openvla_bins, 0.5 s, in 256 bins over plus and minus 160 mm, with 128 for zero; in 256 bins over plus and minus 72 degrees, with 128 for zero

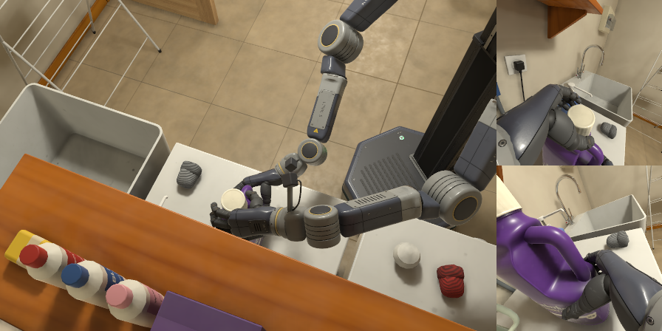R -2 127 1189, -30 95 12, -92 -32 24, 81, tips 15 -6 125, 21 90 126, 4 90 126, -13 89 122, -28 89 109. L -36 82 1007, -35 -30 89, 90 -36 23, 69, tips 16 -4 124, 21 -88 126, 3 -88 125, -13 -88 121, -28 -90 109. Camera 1214, -11 -42 -90

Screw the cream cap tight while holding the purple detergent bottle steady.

128 128 128 128 128 128 177 128 128 128 128 128 128 128 128 128 128 128 128 128 128 128 128 128 129 123 108 85 182 128 128 128 128 128 128 128 128 128 128 128 128 128 128 128
